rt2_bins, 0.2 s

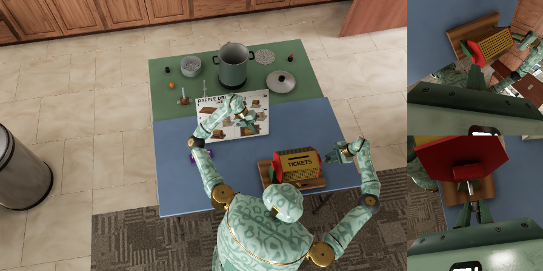R 648 -113 155, -17 44 -88, 74 65 18, 20. L 510 271 304, -4 -67 -74, 27 -72 64, 0. Base. Camera -304 5 1758, 39 29 -87, 53 -84 -4

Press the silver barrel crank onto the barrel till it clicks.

0 128 128 128 128 128 128 255 119 124 119 126 99 95 255 128 128 128
